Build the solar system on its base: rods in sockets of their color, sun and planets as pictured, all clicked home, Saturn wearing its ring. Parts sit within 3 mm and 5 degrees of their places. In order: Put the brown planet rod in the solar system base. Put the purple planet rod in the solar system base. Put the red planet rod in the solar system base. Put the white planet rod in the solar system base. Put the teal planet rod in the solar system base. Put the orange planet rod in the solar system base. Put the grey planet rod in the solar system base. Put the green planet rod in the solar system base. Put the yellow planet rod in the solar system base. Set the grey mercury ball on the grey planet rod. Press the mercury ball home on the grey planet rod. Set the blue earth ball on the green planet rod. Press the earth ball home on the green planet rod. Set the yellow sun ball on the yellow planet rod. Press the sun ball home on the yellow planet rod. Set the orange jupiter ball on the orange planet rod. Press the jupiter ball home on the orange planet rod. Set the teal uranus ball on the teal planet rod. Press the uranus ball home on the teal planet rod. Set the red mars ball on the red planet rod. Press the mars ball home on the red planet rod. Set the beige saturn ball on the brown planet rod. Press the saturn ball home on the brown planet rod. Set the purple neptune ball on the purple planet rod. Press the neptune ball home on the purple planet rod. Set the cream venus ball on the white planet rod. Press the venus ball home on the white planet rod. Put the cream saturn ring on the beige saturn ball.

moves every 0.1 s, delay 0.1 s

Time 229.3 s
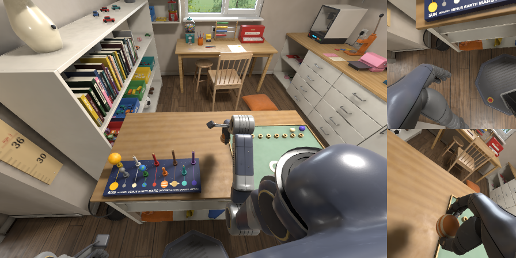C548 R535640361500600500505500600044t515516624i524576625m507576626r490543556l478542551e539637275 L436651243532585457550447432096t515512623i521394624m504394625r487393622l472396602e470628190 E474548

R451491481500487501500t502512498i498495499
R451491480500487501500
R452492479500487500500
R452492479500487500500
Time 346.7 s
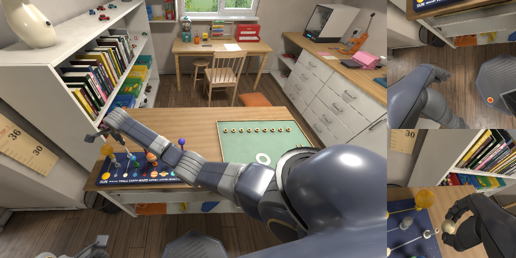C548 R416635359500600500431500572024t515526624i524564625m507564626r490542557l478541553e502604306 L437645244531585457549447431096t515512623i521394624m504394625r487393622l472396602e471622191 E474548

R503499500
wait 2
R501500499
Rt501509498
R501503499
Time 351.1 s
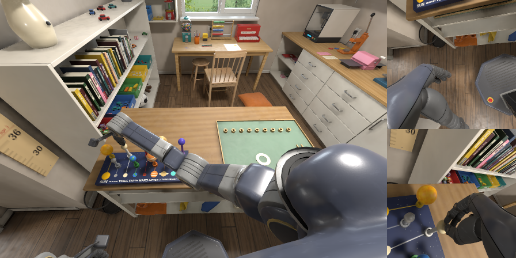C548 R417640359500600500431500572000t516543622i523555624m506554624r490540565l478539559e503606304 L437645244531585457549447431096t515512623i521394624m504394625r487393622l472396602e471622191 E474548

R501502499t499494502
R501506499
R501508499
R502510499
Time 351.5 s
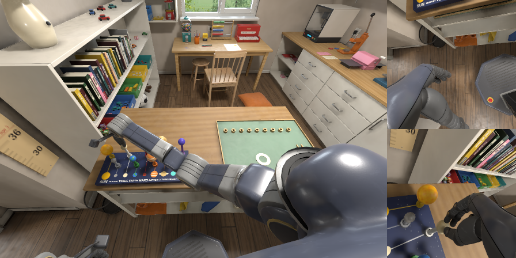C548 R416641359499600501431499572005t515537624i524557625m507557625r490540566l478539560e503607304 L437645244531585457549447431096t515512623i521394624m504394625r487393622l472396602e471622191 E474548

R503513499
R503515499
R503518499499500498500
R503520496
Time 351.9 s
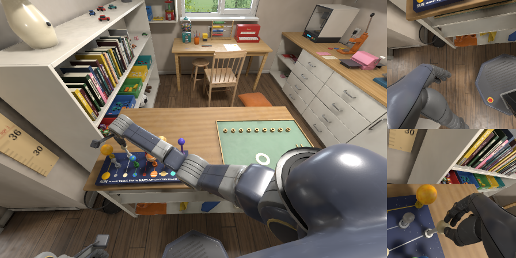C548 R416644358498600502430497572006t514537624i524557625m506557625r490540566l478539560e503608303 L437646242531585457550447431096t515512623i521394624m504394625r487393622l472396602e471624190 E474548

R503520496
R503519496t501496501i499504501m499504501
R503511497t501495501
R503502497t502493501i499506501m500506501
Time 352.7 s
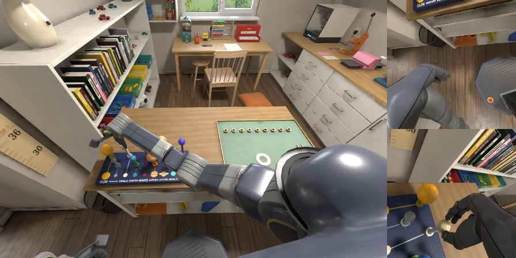C548 R417641359500600500431500572024t516527625i523567626m506567626r490540566l478539560e503607304 L437645244531585457549447431096t515512623i521394624m504394625r487393622l472396602e471622191 E474548

Rt499497500i501503500m501503500
R501500499i501499500
R500506499
R500512499
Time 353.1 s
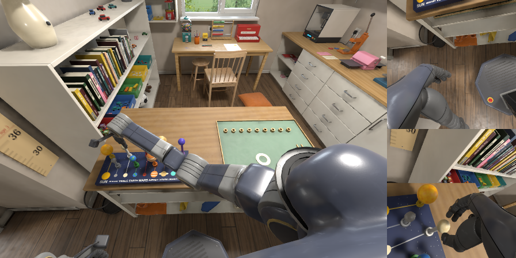C548 R417642359500600500431500572031t515524625i524570625m507570626r490540566l478539560e503607304 L437645244531585457549447431096t515512623i521394624m504394625r487393622l472396602e471622191 E474548

R500513499
R501510499
R501505499
hold
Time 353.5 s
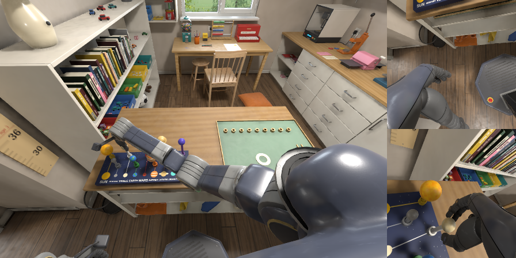C548 R417647358500600500431500572031t515524625i524570625m507570626r490540566l478539560e504608303 L437645244531585457549447431096t515512623i521394624m504394625r487393622l472396602e471622191 E474548

hold
Rt500505500i500496500m500495500
Rt500506500m500494500
Ri500498500
Rt501510498i499496499m499495498r500500499l501500499
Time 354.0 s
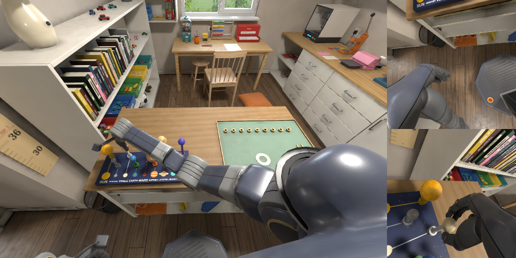C548 R416647358500600500431500572025t515527625i524568626m507567626r490540566l478539560e504608303 L437645244531585457549447431096t515512623i521394624m504394625r487393622l472396602e471622191 E474548

Rt502522492i498490497m499490495r500500497l501500497
Rt503527490i498487496m499487494
Rt503523491i498488496m500489495r500500497l501500497
R501497500t503524491i498486496m500487495r500500497l501500497
R501495500
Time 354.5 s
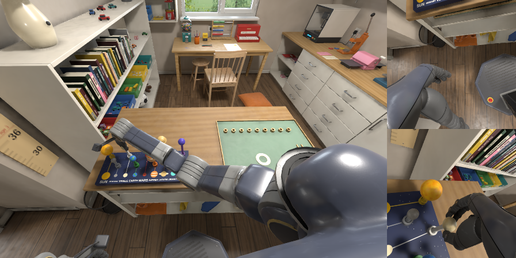C548 R417647358501600500430500572022t515530624i524567625m506566625r490540562l479539556e504608303 L437645244531585457549447431096t515512623i521394624m504394625r487393622l472396602e471622191 E474548

Rt503526491i498485496m499486495r500500497l500500498
Rr500500497l500500498
Rt503524492i498487497m500488495l500500498
Rt502522493i498489497m500489496r500501498l500501498
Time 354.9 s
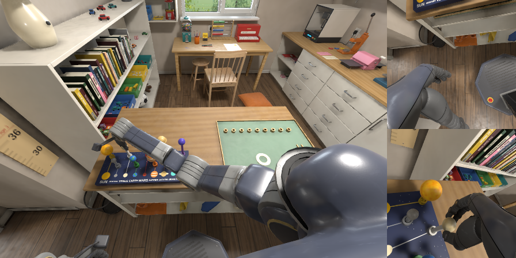C548 R417647358501600500430500572022t515529624i524567625m506565626r490540559l479539553e504608303 L437645244531585457549447431096t515512623i521394624m504394625r487393622l472396602e471622191 E474548

Rt502515496i499492498m500492497
Rt500505499i500497499m500497499r500500501l500500501
Rt500499500i500501500m500501500
Rt500499500i500502500m500502500
Rt500498500i500503500m499503500
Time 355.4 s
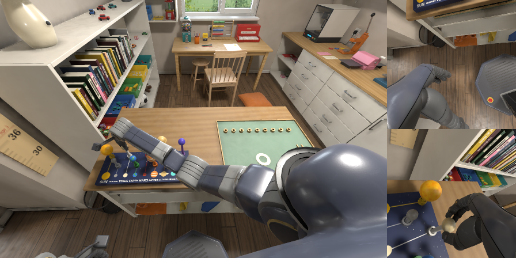C548 R417646358500600501431500572026t514527625i524569626m506567626r491540559l479540553e504607303 L437645244531585457549447431096t515512623i521394624m504394625r487393622l472396602e471622191 E474548

Rt500497500i500504500m499504500
Rt500490500i500508500m500509500r500500502l500500502
Rt500492500i500505500r500500504
hold
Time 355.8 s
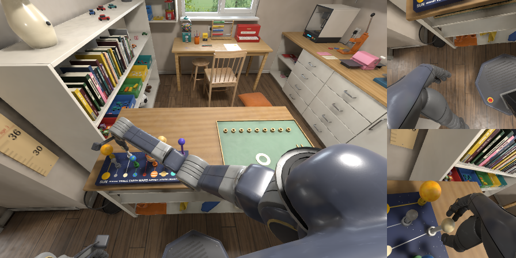C548 R416646359500600500431500572041t514519625i524576626m505575626r491540561l478539555e503607304 L437645244531585457549447431096t515512623i521394624m504394625r487393622l472396602e471622191 E474548

Rm501501499r499501503l500500502
Rr500500502
Rt501500500r500500502l500500502
R501498499r500500502l500500502
R501493499
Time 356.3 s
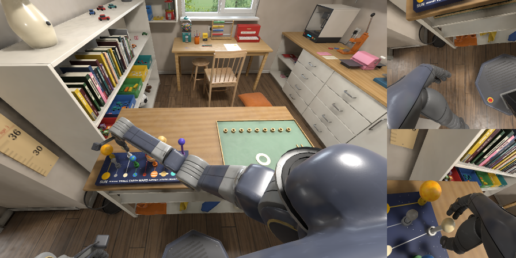C548 R417646358500600500431500572043t515518625i524576626m506576625r490540565l478539558e503607304 L437645244531585457549447431096t515512623i521394624m504394625r487393622l472396602e471622191 E474548

R501486500
R501474500l501500501
R501463499
R501459499
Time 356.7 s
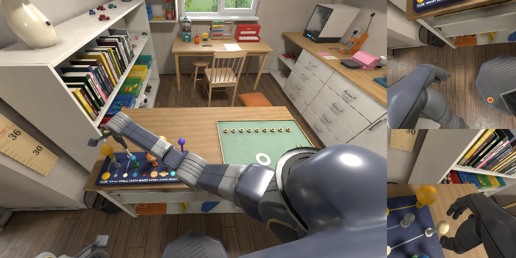C548 R417635358500600501431500572043t515518625i524576626m506576625r490540566l479539559e502605305 L437645244531585457549447431096t515512623i521394624m504394625r487393622l472396602e471622191 E474548

R501461499
R501471499
R500482499
R501491499
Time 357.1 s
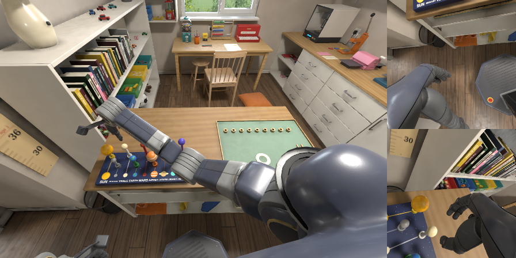C548 R416622358500600501431500572043t515518625i524576626m506576625r490540566l479539559e499601307 L437645244531585457549447431096t515512623i521394624m504394625r487393622l472396602e471622191 E474548

hold
hold
R501500500
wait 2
Rt500497501i499504501m500496498
Rt500488501i497514501m499480487
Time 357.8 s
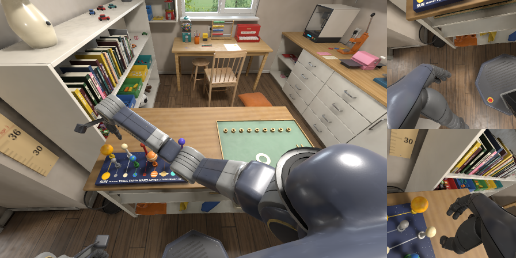C548 R416622358500600500431500572043t515518625i524576626m506576625r490540566l479539559e499601307 L437645244531585457549447431096t515512623i521394624m504394625r487393622l472396602e471622191 E474548

Rt500478500i494523500m499473471
Rt500475498i493524497m500474457
Rt500481497i494515496m501489466
Rm501496480
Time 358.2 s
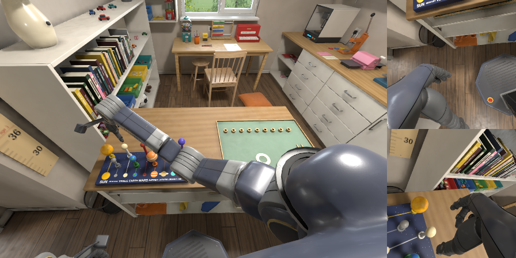C548 R416622358500600500431500572064t515494625i518601625m506545587r490540566l479539559e499601307 L437645244531585457549447431096t515512623i521394624m504394625r487393622l472396602e471622191 E474548

Rm500499492
hold
hold
hold
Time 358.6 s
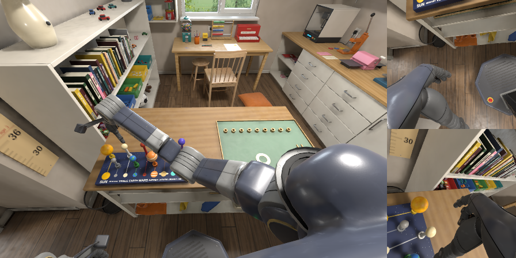C548 R416622358500600500431500572071t515488623i515605623m506543574r490540566l479539559e499601307 L437645244531585457549447431096t515512623i521394624m504394625r487393622l472396602e471622191 E474548

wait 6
R503491499t500504501i500497501
R508485499500502500500t500515502i500484500
R524489499500509500500t500516499i500481495
R540498499500515500500t500513496i500484490e520520498
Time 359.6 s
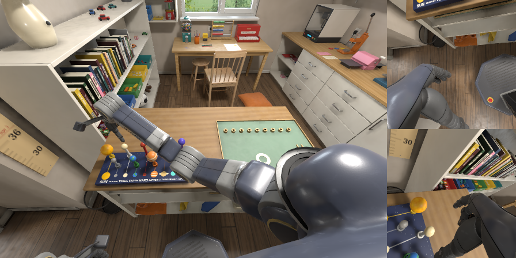C548 R419618358500600500433500574057t515497625i515594624m506543574r490540566l479539559e501602307 L437645244531585457549447431096t515512623i521394624m504394625r487393622l472396602e471622191 E474548

R548505499500517500500t500510490i501487484
R550509499500517500500t501511484i501489489
R550511499500518500500t501511487i501489494
R550511499499519500500t501512492i501491499
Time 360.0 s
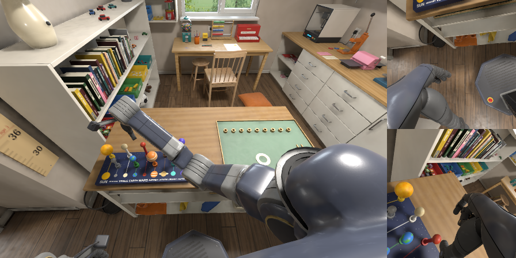C548 R440621358500600501454499589031t516513612i516576608m506543574r490540566l479539559e512613303 L437645244531585457549447431096t515512623i521394624m504394625r487393622l472396602e471622191 E474548

R550511499499518499500t501510497i501495500
R549512499500518499500t500502499i501496499
R550512499500518499500t500508497i501490496m500500498r500500498l500500498
R550511498500518499500t500500499i499500500m500501500r500500501l500500501
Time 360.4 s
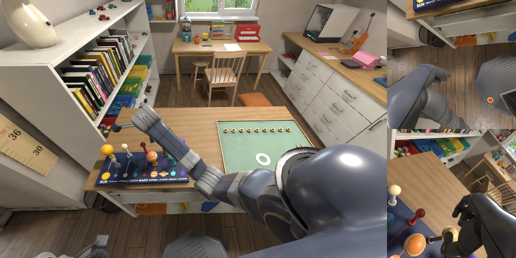C548 R461626357499600500481500598018t517522607i518568607m506543574r490540566l479539559e522622297 L437645244531585457549447431096t515512623i521394624m504394625r487393622l472396602e471622191 E474548

R549511499500518499500t500502500i499502501m500500501r500500501l500500501
R549511499500518500500i499505502r500500501
R549511499500518500500
R549511499500518499500
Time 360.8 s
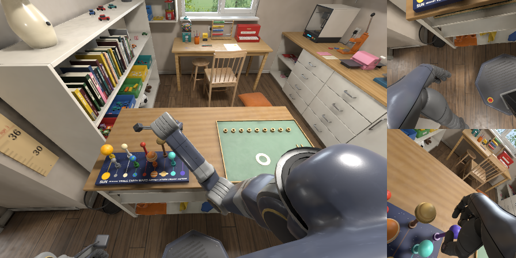C548 R483631357499600500509500600016t517525606i517568608m506543574r490540566l479539560e530627289 L437645244531585457549447431096t515512623i521394624m504394625r487393622l472396602e471622191 E474548

R549511498500518499500
R549511498499518500500
R549511499499518500500
R549510499500518499500
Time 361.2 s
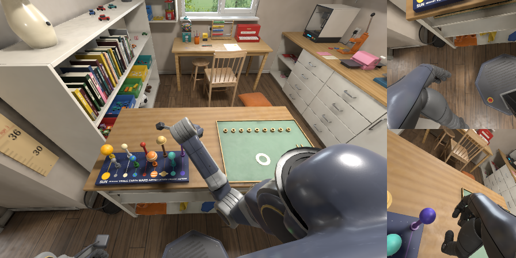C548 R505636356499600500536500593016t517525606i517569608m506543575r490540566l479539560e537630281 L437645244531585457549447431096t515512623i521394624m504394625r487393622l472396602e471623191 E474548

R548510499500518499500
R548511499500518500500
R548511498500518500500
R549510498500518499500
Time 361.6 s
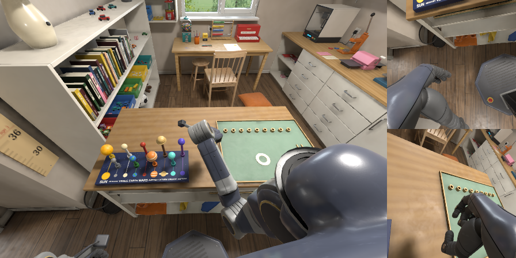C548 R527641356499600500561501580016t517525606i517569608m506543575r490540566l479539560e541631274 L437645244531585457549447431096t515512623i521394624m504394625r487393622l472396602e471623191 E474548

R549510499500518499500
R548511499500518500500
R548511498500517500500
R548510498501517499500
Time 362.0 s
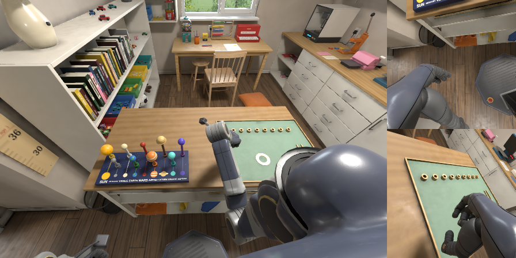C548 R548646355499600499580501560016t517525606i517569608m506543575r490540566l479539560e542632272 L437645244531585457549447431096t515512623i521394624m504394625r487393622l472396602e470623191 E474548

R548510498501518499500
R548511498500518500500
R549510499500518500500
R549510499500518499500
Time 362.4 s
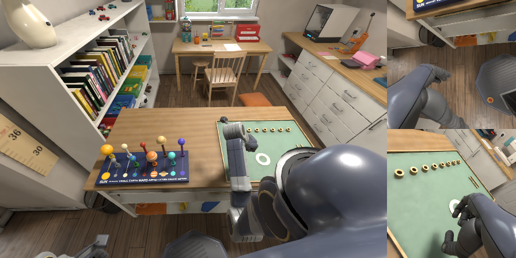C548 R570651355499600500593501535016t517525606i517569608m506543575r490540566l479539560e542631274 L437645244531585457549447431096t515512623i521394624m504394625r487393622l472396602e470623191 E474548

R548510499500518499500
R548511498500518500500
R548511498501518500500
R547513498500517499500
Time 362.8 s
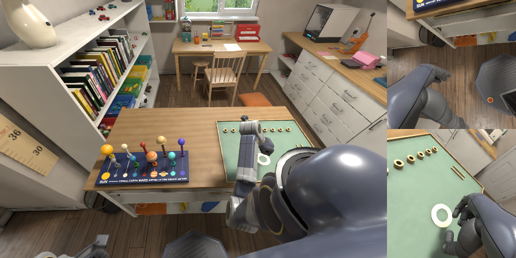C548 R592656354499600500600501508016t517525606i517569608m506543575r490540566l479539560e542630282 L437645244531585457549447431096t515512623i521394624m504394625r487393622l472396602e470623191 E474548

R540522499500515499500
R531530499500512499500
R517528499501506499500
R505520499501502500500
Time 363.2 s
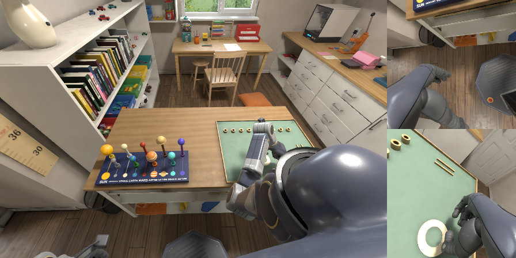C548 R608667354499600499599500487016t517525606i517569608m506543575r490540566l479539560e544628289 L437645244531585457549447431096t515512623i521394624m504394625r487393622l472396602e470623191 E474548

R500510498
hold
hold
hold
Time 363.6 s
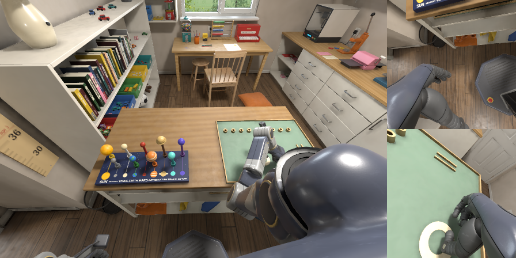C548 R609671354499600500599501486016t517525606i517569608m506543575r490540566l479539560e544628288 L437645244531585457549447431096t515512623i521394624m504394625r487393622l472396602e470623191 E474548

hold
hold
R499499499
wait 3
R499505498500500499500
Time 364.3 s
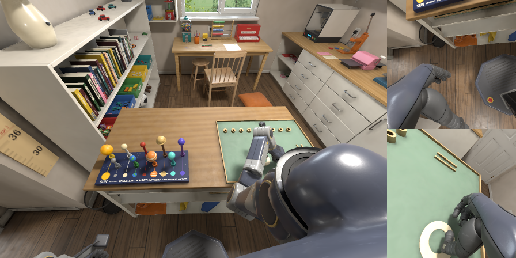C548 R608671354499600500599501487016t517525606i517569608m506543575r490540566l479539560e544628288 L437645244531585457549447431096t515512623i521394624m504394625r487393622l472396602e470623191 E474548

R499510498
R499512498
R500511498
R500509499
